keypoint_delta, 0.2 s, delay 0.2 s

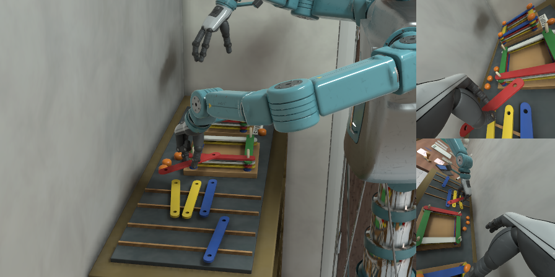R 15 552 1841, -1 100 0, -73 0 -68, 96, tips 15 -12 123, 21 106 124, 4 106 125. L -53 739 1511, 0 100 0, 60 0 -80, 9, tips 15 -29 124, 16 -61 125, 7 -44 63. Base. Camera 834, 0 41 91, 100 1 0

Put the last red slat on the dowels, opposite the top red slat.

R500500500 L537485595490500504510500496t501485496i502515495m500499500 B500500500
